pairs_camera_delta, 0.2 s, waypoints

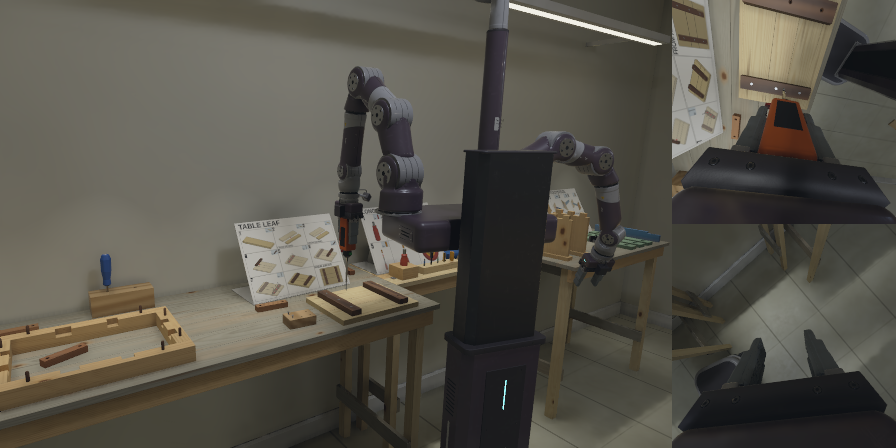R 912 210 1663, -5 78 63, 100 1 7, 55. L 39 48 1498, -2 98 20, 56 17 -81, 46. Base. Camera 1414, 2 -98 -20

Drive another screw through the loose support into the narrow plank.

R: position x=+1 y=+0 z=-1 rotation rx=+0.6 ry=-0.4 rz=-0.1 | L: position x=+80 y=-12 z=+69 rotation rx=+1.0 ry=+0.5 rz=-0.6 grip=-10 | base forward=+0 left=-1 turn_left=+0.0
